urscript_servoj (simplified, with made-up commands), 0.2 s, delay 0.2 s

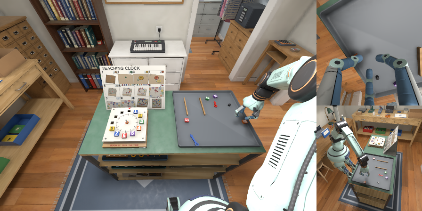R joints 31 39 86 4 51 -71, 479 -294 101, -1 1 -100, 79 61 0, 38, tips 0 -27 147, 23 13 147, -24 14 146. Torso joints 304. Base. Head 0 50. Camera 47 210 702, 64 0 -77, 0 -100 0
servoj([0.5454, 0.6822, 1.4993, 0.0731, 0.8842, -1.2432])
rq_move(187)
set_thumb([0.000, -0.027, 0.147])
set_index([0.023, 0.013, 0.147])
set_middle([-0.024, 0.014, 0.146])
set_torso([0.304])
set_base([0.000, 0.000, 0.0000])
set_head([0.0003, 0.8728])

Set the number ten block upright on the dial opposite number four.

servoj([0.6084, 0.8165, 1.3754, 0.0763, 0.8652, -1.2501])
set_thumb([0.000, -0.028, 0.147])
set_head([0.0016, 0.8731])
